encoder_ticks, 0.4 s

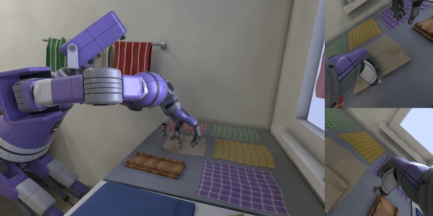R joints 139 26 -102 98 -116 71 -102, 611 -28 859, 0 0 -100, 100 2 0, 34, tips 15 22 124, 21 71 125, 4 72 125, -13 71 121. L joints 91 46 -46 114 60 -92 46, 527 154 812, -22 -8 -97, -97 16 21, 22, tips 15 -28 124, 21 -65 126, 4 -65 125, -13 -66 122. Torso joints 260. Base. Camera 593 -818 1157, -11 97 -21, 99 12 6
3634,2345,886,3163,732,2857,885,34,15,22,124,21,71,125,4,72,125,-13,71,121,3089,2574,1523,3346,2729,999,2567,22,15,-28,124,21,-65,126,4,-65,125,-13,-66,122,260,0,0,2048

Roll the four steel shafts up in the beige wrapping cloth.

3634,2345,886,3163,732,2857,885,34,15,21,124,21,72,126,4,71,126,-13,71,121,3084,2580,1526,3360,2732,996,2574,22,15,-28,125,21,-66,125,4,-66,125,-13,-66,122,260,0,0,2048
